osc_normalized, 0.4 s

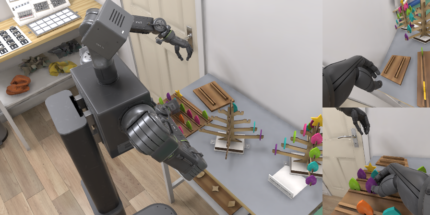R 343 242 49, 6 69 -72, 100 0 9, 0, tips 11 35 103, 17 48 105, 3 47 105, -10 61 102, -23 63 92. L 517 358 182, -2 -21 -98, -82 57 -11, 14, tips 10 -28 104, 18 -55 105, 3 -54 105, -10 -61 102, -23 -63 92. Base. Camera -123 -820 1139, 27 68 -69, 87 -48 -13

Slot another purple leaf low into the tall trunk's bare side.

[0.052, -0.130, 0.345, 0.013, 0.002, 0.040, 1.00, 0.000, 0.000, 0.000, 0.000, 0.000, 0.000, 0.000, 0.000, 0.000, 0.000, 0.000, 0.000, 0.000, 0.000, 0.000, 0.000, 0.000, 0.000, 0.000, 0.000, 0.000, 0.66, 0.000, 0.000, 0.000, 0.000, 0.000, 0.000, 0.000, 0.000, 0.000, 0.000, 0.000, 0.000, 0.000, 0.000, 0.000, 0.000, 0.000, 0.000]
